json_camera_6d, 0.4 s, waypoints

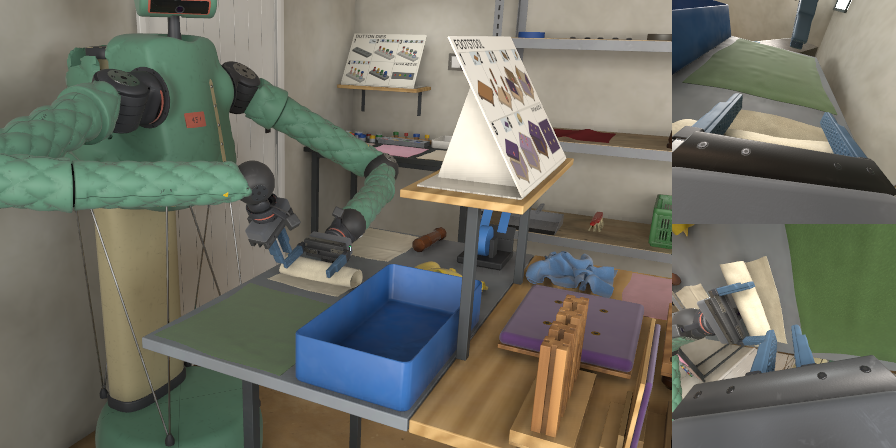R -119 64 1443, 23 71 66, -44 69 -58, 22. L -66 103 1548, -48 48 -73, -87 -16 47, 110. Base. Camera 1385, 2 -96 -28
{"right": {"position": [-0.119, 0.064, 1.443], "rotation": [0.868, 0.156, -0.472, -0.438, 0.687, -0.580], "gripper": 0.022}, "left": {"position": [-0.066, 0.103, 1.548], "rotation": [-0.113, -0.864, -0.491, -0.867, -0.155, 0.473], "gripper": 0.110}, "base": [0.000, 0.000, 0.000]}

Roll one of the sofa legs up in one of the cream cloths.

{"right": {"position": [-0.118, 0.064, 1.443], "rotation": [0.868, 0.156, -0.472, -0.438, 0.687, -0.580], "gripper": 0.022}, "left": {"position": [-0.044, 0.075, 1.578], "rotation": [-0.115, -0.858, -0.500, -0.866, -0.160, 0.474], "gripper": 0.110}, "base": [0.000, 0.000, 0.000]}
